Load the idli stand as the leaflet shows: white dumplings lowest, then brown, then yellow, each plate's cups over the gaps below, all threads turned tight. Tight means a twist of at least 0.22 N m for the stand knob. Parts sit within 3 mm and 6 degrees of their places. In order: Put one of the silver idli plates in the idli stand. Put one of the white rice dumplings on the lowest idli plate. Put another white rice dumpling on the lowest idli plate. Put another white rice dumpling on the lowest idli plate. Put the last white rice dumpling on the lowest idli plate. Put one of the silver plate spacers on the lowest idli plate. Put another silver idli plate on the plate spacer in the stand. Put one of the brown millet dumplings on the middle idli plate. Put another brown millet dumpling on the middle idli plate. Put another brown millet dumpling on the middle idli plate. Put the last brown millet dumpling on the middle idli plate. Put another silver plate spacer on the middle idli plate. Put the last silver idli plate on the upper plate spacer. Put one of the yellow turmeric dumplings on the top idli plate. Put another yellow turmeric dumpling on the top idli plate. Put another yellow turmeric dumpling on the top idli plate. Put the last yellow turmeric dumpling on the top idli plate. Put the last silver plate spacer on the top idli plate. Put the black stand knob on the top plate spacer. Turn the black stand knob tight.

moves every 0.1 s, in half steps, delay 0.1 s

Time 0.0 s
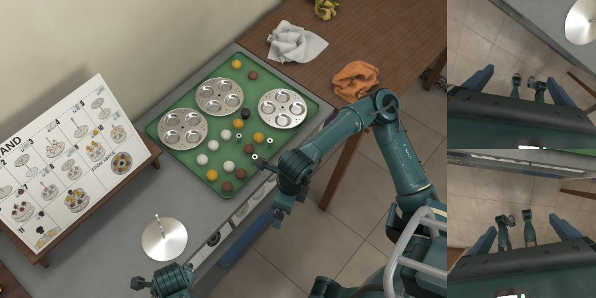C559 R541770364501600500537500593110e597726413 L475784306499600501538500593110e512742241

hold
R500496500 L500496500
R500486500e500486500 L500486500e500486500
R500470500e500470500 L500470500e500470500
R500456500e500458500 L500456500e500458500
R500448500e499454498 L500448500e501454502
R500448500e500452497 L500448500e501452502
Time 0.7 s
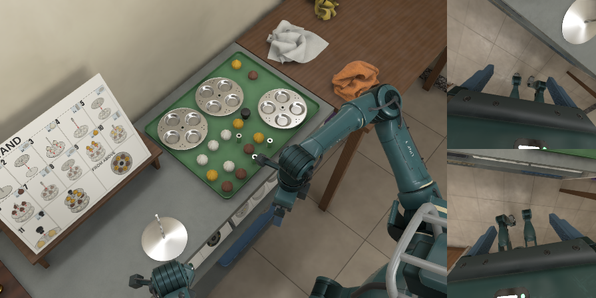C559 R541764364501600500538500593110e597721413 L475778305499600501538500593110e512737241

R500454500e500456500 L500454500e500456500
R500456500e500456500 L500456500e500456500
R500456500e500456500 L500456500e500456500
R500458500e500456500 L500458500e500456500
R500456500e500456500 L500456500e500456500
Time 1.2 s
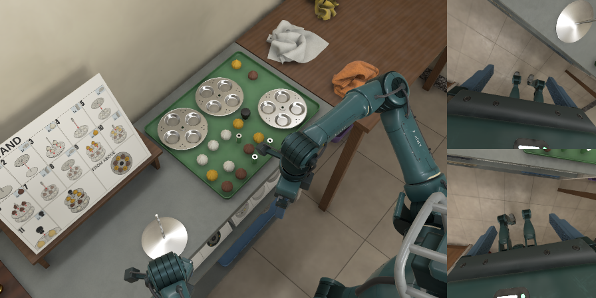C559 R541752364501600500538500593110e598709413 L475766305499600501538500593110e512725241

R500460500e500458500 L500458500e500458500
R500460500e500458500 L500460500e500458500
R500458500e500458500 L500458500e500458500
R500458500e500458500 L500460500e500458500
R500468500e500462503 L500468500e499462498
